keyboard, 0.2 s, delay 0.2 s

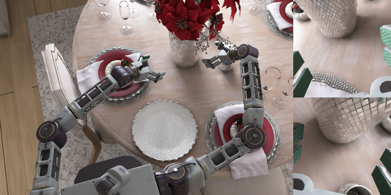R 289 1593 1032, -59 69 42, 57 -2 82, 112. L 10 1600 968, 69 51 52, 61 -2 -79, 112. Camera 1729, -2 89 45, 100 2 0

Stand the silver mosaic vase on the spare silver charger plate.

R> a2 w5 i1 q1 j1 L> d3 w6 i1 q1 l1
